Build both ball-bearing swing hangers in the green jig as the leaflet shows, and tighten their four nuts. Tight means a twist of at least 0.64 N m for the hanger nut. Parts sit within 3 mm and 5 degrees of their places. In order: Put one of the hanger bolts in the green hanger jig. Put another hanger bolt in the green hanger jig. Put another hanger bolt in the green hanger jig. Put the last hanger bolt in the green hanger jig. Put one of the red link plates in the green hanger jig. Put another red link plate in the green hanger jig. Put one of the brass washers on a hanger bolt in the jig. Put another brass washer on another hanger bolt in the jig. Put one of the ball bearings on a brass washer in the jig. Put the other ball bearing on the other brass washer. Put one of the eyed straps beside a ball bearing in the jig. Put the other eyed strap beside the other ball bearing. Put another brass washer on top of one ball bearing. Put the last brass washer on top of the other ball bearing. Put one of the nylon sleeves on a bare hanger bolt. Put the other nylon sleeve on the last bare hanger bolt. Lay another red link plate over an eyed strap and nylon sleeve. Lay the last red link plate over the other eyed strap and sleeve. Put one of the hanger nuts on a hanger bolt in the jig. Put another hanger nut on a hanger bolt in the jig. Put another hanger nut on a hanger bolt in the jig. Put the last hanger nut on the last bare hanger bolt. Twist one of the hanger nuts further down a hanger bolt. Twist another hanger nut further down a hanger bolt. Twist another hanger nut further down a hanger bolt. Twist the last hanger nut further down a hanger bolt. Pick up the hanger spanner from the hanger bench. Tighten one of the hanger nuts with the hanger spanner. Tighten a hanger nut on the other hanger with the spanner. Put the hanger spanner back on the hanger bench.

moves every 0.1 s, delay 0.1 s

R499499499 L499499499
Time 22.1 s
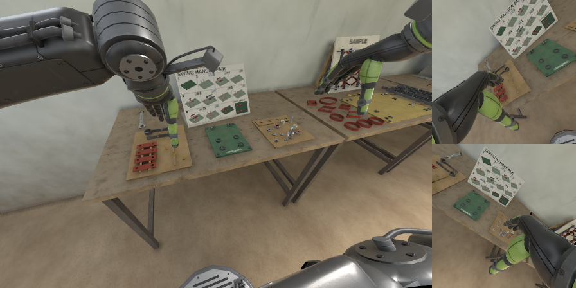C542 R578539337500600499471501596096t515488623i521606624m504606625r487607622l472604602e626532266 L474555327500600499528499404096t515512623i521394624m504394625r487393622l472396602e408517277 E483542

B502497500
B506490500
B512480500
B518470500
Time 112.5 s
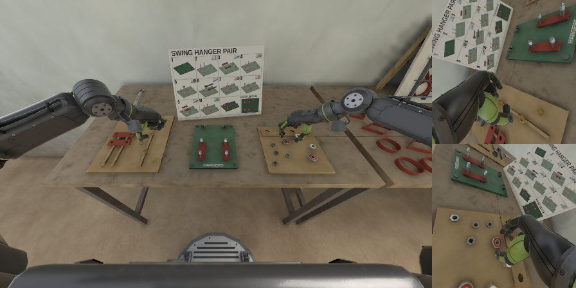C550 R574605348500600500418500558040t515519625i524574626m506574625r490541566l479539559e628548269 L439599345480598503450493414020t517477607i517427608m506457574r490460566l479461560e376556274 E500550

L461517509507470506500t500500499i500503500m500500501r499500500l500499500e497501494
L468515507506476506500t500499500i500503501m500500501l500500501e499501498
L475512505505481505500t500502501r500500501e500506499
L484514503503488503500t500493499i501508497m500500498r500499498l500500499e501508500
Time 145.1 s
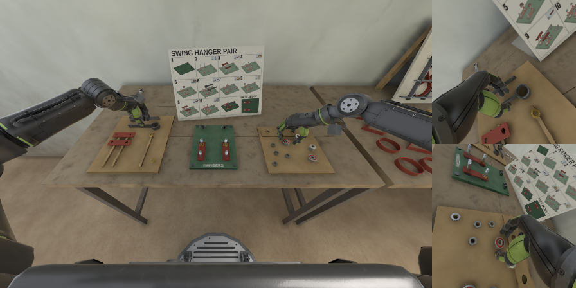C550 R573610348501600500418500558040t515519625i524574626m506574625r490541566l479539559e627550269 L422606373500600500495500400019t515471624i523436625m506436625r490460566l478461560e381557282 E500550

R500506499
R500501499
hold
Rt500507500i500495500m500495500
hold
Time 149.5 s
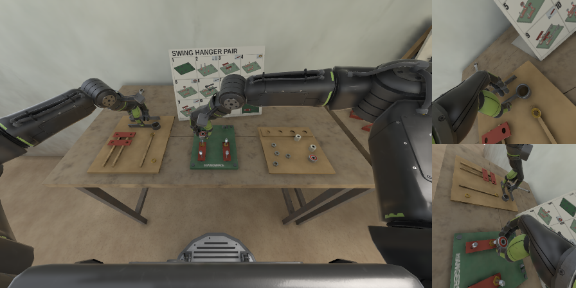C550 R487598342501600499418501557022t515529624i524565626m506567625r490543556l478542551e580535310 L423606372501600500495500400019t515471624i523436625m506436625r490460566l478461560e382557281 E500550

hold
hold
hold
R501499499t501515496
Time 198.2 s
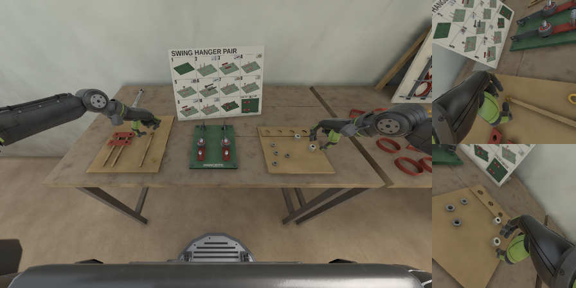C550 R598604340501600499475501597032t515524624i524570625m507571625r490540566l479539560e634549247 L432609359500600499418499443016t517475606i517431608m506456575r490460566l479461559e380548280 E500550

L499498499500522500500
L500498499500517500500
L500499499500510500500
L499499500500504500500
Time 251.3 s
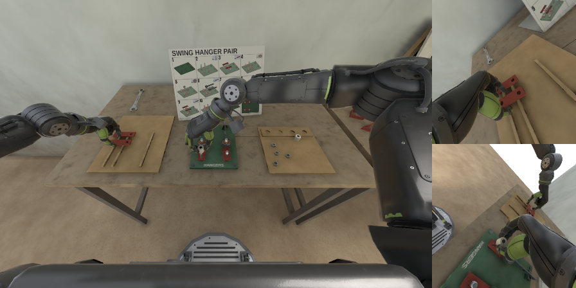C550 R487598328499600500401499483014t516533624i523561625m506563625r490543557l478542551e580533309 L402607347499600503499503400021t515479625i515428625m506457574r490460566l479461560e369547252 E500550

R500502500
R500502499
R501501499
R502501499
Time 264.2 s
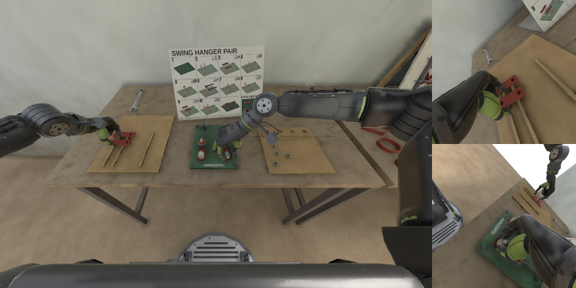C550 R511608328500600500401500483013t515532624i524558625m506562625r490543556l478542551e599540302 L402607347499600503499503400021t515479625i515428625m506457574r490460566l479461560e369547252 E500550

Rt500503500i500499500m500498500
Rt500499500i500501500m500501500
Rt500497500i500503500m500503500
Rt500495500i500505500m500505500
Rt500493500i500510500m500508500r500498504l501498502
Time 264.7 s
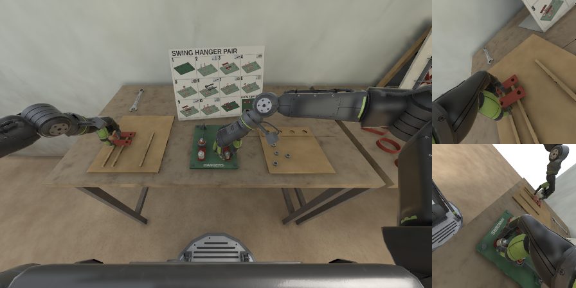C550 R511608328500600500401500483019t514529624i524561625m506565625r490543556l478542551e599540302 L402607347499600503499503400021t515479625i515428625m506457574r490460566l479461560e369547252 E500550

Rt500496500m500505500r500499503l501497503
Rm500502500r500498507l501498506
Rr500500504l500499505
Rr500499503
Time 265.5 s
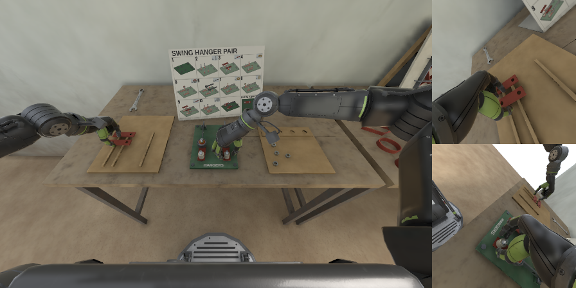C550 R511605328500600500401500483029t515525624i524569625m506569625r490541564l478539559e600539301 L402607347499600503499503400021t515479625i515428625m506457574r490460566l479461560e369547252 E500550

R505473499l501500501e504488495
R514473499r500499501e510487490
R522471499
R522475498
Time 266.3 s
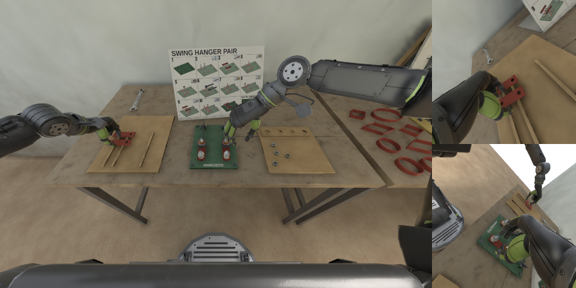C550 R521586328500600500401500483029t515525624i524569625m506569625r490540566l479539560e607533294 L402607347499600503499503400021t515479625i515428625m506457574r490460566l479461560e369547252 E500550

R501499499
hold
Rt500496501i499505502m500496498
Rt499485502i497517503m499483486
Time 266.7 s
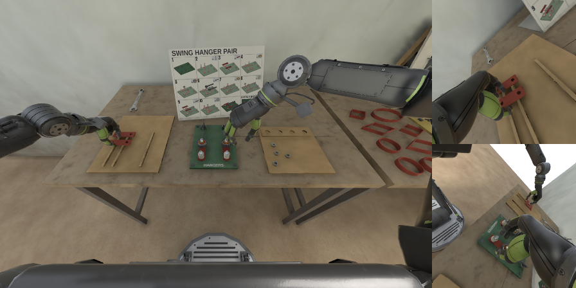C550 R521586328500600500401500483031t515523625i524572626m506567624r490540566l479539560e607533294 L402607347499600503499503400021t515479625i515428625m506457574r490460566l479461560e369547252 E500550

Rt499473501i496528501m499476469
Rt500469498i494530497m500479459
Rt501476496i494520495m501492467
Rt501487497m501499479
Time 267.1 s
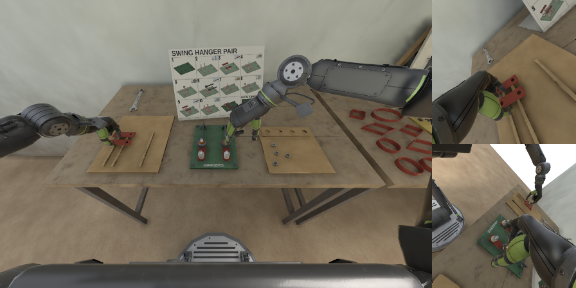C550 R521586328500600500401500483064t515493624i518602625m506543584r490540566l479539560e607533294 L402607347499600503499503400021t515479625i515428625m506457574r490460566l479461560e369547252 E500550

Rm501500491
hold
hold
R504500501500506500500t500505501i499495500
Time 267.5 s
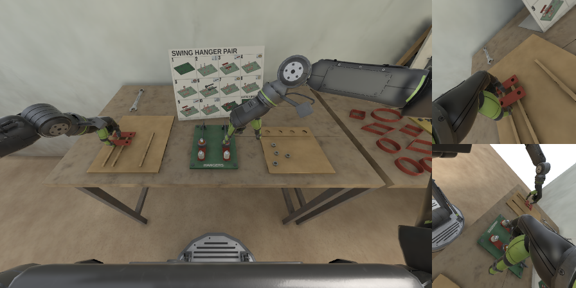C550 R521586328500600500401500484069t515488623i516601625m507543575r490540566l479539560e607533294 L402607347499600503499503400021t515479625i515428625m506457574r490460566l479461560e369547252 E500550

R508502502500513500500t500512501i499489500
R513503503500520501500t500514501e514495485
R516505504500525501500t500512498e515492482
R519506506500530500500t500511492i500493489e515490480
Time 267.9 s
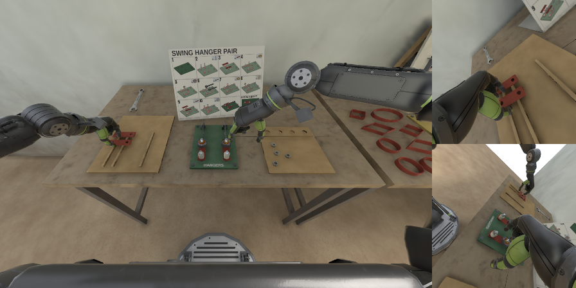C550 R525588330500600500401500511050t516502624i515590625m507543575r490540566l479539560e612531288 L402607347499600503499503400021t515479625i515428625m506457574r490460566l479461560e369547252 E500550

R521507507500533500500t500513484i501489482e514488479
R522508507500536500500t500511485i501489484
R521508506500536500500t501511489i502491491
R520508506500535500500t501511496i501490498e508499489
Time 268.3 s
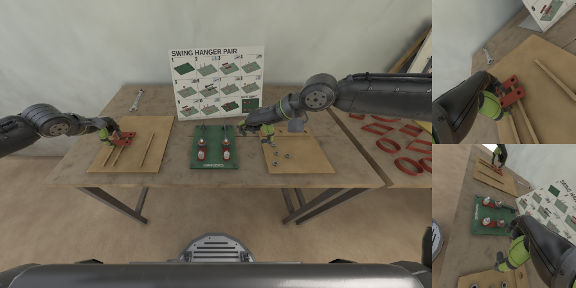C550 R534592333500600499419501559029t516516608i516577608m507543575r490540566l479539560e617526280 L402607347499600503499503400021t515479625i515428625m506457574r490460566l479461560e368547252 E500550

R521508507500535500500t500506499i501493498m500500498r500500499l500500499
R521510508500536500500t500503500i500496500m500500499r500500501l500501500
R521510508500536500500i500498500l500501500
R521511508500536500500r500500501l500500501
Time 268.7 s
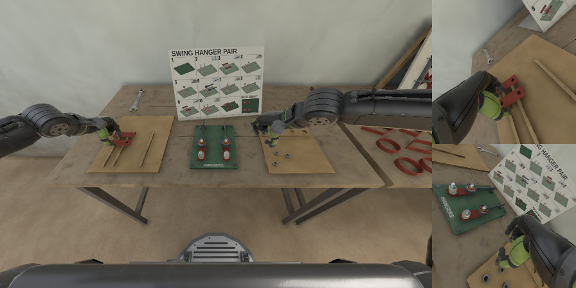C550 R543597336500600499461501592018t516523607i517569608m507543574r490540566l479540560e619528279 L401607347499600503499503400021t515479625i515428625m506457574r490460566l479461560e368547252 E500550

R522510508500536499500t501502499
R521511507500536499500t501507497i501493497m500500499r500500498l500500499e490499513
R521512508500536499500t500501500i500499500m500500501r500500499l500500499e487498516
R521512508500534499500t500501500i500501500e487500516
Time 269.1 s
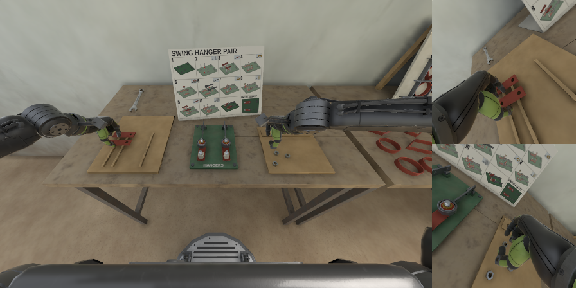C550 R554603341500600498520502598013t517527606i518565607m507543574r490540565l478539559e615528283 L402607347499600503499503400021t515479625i515428625m506457574r490460566l479461560e369547252 E500550

R519511507500532499500t500498501r500500501e488502516
R516509505500527500500e488502514
R513508504500521500500
R509511502500513499500
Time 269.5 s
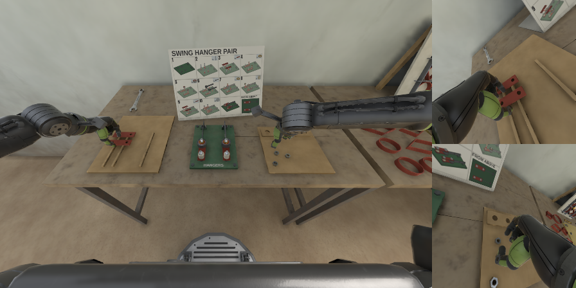C550 R560607343500600498552502585015t517525606i517568607m507543575r490540566l478539559e611529289 L402607347499600503499503400021t515479625i515428625m506457574r490460566l479461560e369547252 E500550

R504514500500507499500
R502509500500503500500
hold
R501499499
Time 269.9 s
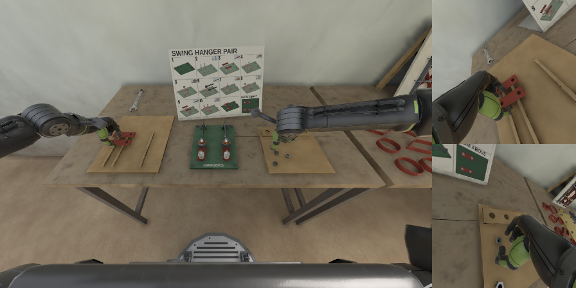C550 R561611343500600498558501582015t517525606i517568607m507543575r490540566l478539559e609531291 L402607347499600503499503400021t515479625i515428625m506457574r490460566l479461560e369547252 E500550

hold
L501500499
L502505500
L504510500
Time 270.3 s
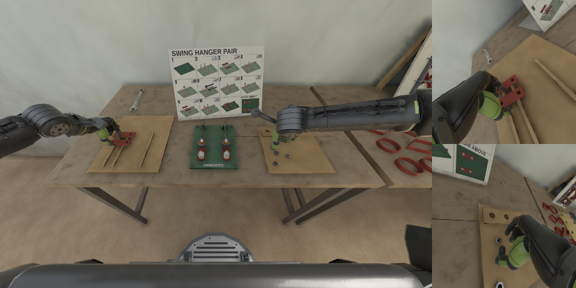C550 R561611343500600498557501582015t517525606i517568607m507543575r490540566l478539559e609531291 L402609347499600503499503400021t515479625i515428625m506457574r490460566l479461560e369547253 E500550

L503511500
L502510499
hold
L500501499
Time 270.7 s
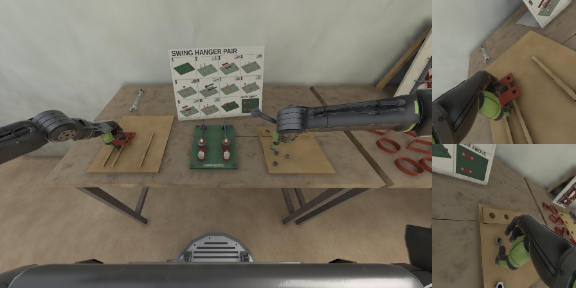C550 R561611343500600498557501582015t517525606i517568607m507543575r490540566l478539559e609531291 L403612347499600503499503400021t514478625i515428625m506457574r490460566l479461560e369548254 E500550

L500501499
Lt501494500i500504500
Lt500494500
Li500504500
Lt501493499i500505500
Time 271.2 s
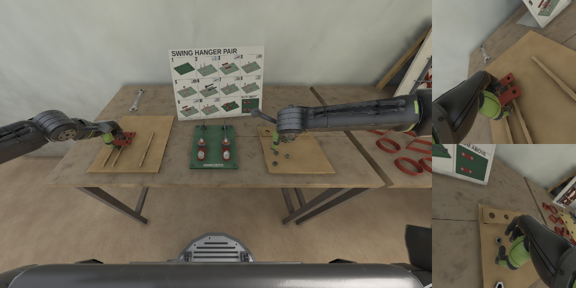C550 R561611343500600498557501582015t517525606i517568607m507543575r490540566l478539559e609531291 L402612347500600503499503400017t515476625i515431625m506457574r490460566l479461560e369548254 E500550

Lt501493499
Li500505500
Lt500497499i500502499
Lt501492498i501507498m500500499r500499498l500500499
Lt501487496i502512496m500500497r500500497l501500497
Lt501485496i501513496
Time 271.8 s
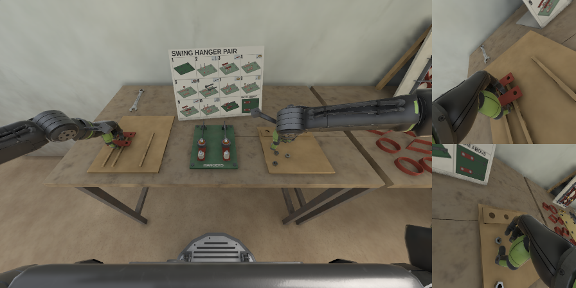C550 R561611343500600498557501582015t517525606i517568607m507543575r490540566l478539559e609531291 L402612347500600503499503400012t515473624i516434625m506457573r490460565l479461559e369548254 E500550

Lm500500497r500500497
Li501512497m500500497r500500497l501500497
Lm500500497
L500498499m500500497r500500497
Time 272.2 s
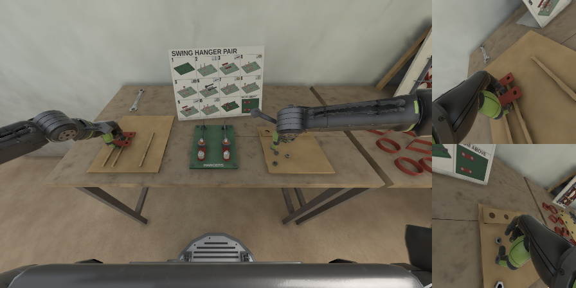C550 R560611343500600498557501582015t517525606i517568607m507543575r490540566l478539559e609531291 L402612347500600503499503400012t515473624i515435625m506457569r490460561l479461555e369548254 E500550

L500494499m500500497r500500497l500500498
L500489500
L501488499m500500497r500499497l500499498
hold
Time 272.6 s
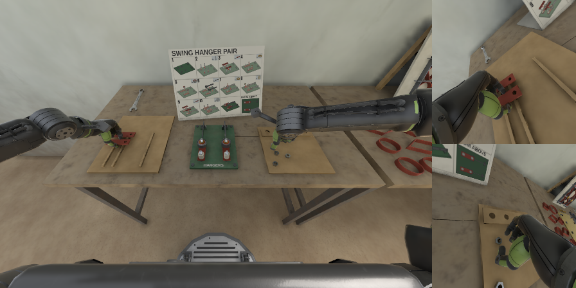C550 R561611343500600498557501582015t517525606i517568607m507543575r490540566l478539559e610531291 L402609347499600503499503400011t515472624i515434625m506457566r490460558l479461553e369547253 E500550

hold
Li502513496m500499498r499499499l500499499
hold
L506493499500502500500
L516484498500506500500m500499499r500498499l500499499
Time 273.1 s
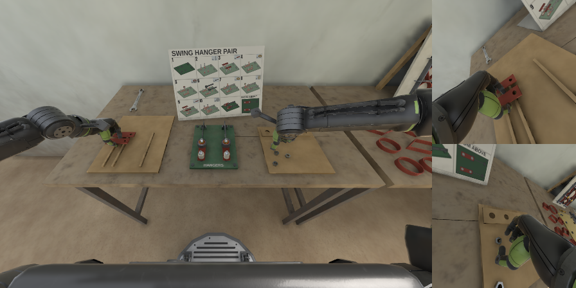C550 R561611343500600498557501582015t517525606i517568607m507543575r490540566l478539559e610531291 L403609347500600503499503400012t515472624i515435625m506456563r490459557l479459552e369547253 E500550

L530481496501512500500
L543483494501518500500
L551487494500521500500
L554489494500522500500e507488521
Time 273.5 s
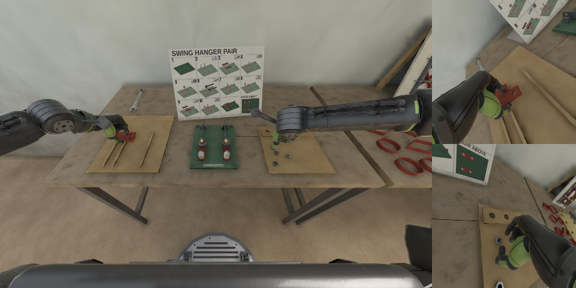C550 R561611343500600498557501582015t517525606i517568607m507543575r490540566l478539559e610531291 L420601345500600503474503403012t515472624i515435625m506455562r490457556l478458551e370545257 E500550

L554490493500522500500e508487522
L553490493501522500500e510488524
L553491493501522500500
L553492494500522500500
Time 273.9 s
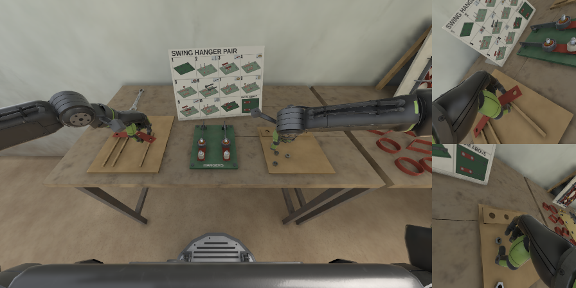C550 R561611343500600498557501582015t517525606i517568607m507543575r490540566l478539559e609531291 L443598343501600504444504418012t515472624i515435625m506455562r490457556l478458551e374540268 E500550

L553494494500522500500
L554495494501522500500e522489533
L553495493501522500500
L552495493500521500500
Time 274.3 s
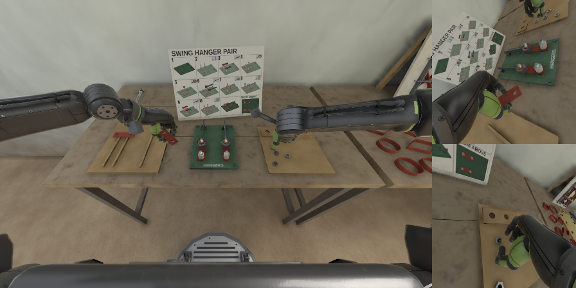C550 R560611343500600498557501582015t517525606i517568607m507543575r490540566l478539559e609531291 L464596340501600504422503438012t515472624i515435625m506455562r490457556l478458551e384535282 E500550

L552497494500521500500
L552499494501522500500
L553499494501522500500e537501533
L553499494500522500500e541502532
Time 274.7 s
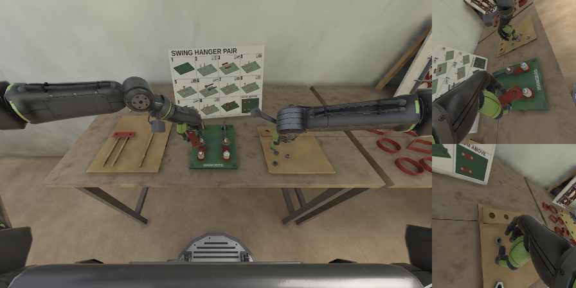C550 R560611343500600498557501582015t517525606i517568607m507543575r490540566l478539559e609531291 L490595337502600503405503470012t515472624i515435625m506455562r490457556l478458551e398535297 E500550

L551500494500521500500
L544502494501519500500
L532505496501514499500
L517512498500507499500
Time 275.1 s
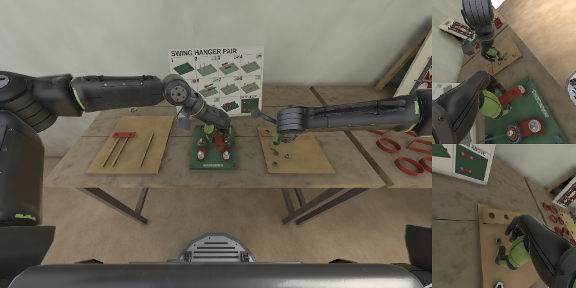C550 R560611343500600498557502582015t517525606i517568607m507543575r490540566l478539559e609531291 L508596335502600503400503497012t515472624i515435625m506455562r490457556l478458551e414539307 E500550

L505514498
L500507499
L499501499501500500500
hold
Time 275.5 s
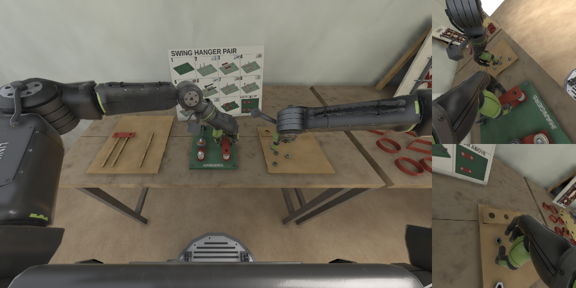C550 R560611343500600498557502582015t517525606i517568607m507543575r490540566l478539559e609531291 L511601335503600503400503500012t515472624i515435625m506455562r490457556l478458551e416542309 E500550

hold
hold
L499498499
L498498499t500487497
hold
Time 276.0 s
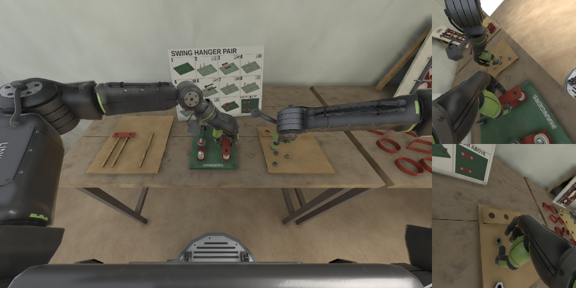C550 R560611343500600498557502582015t517525606i517568607m507543575r490540566l478539559e609531291 L511601335503600503400503500012t515473624i515435625m506455562r490457556l478458551e415542309 E500550

hold
hold
L500500499
L500501500
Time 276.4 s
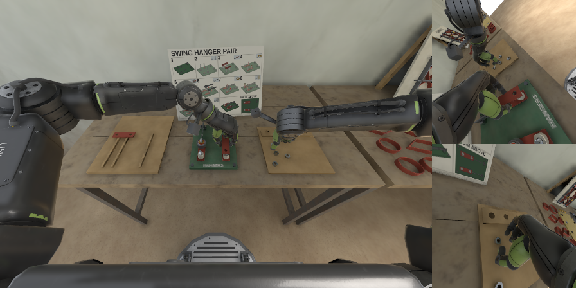C550 R560611343500600498557502582015t517525606i517568607m507543575r490540566l478539559e609531291 L511601335503600503400503500012t514473624i515435625m506455562r490457556l478458551e415542309 E500550

L500502500
L500502499
L500501499
L500501499
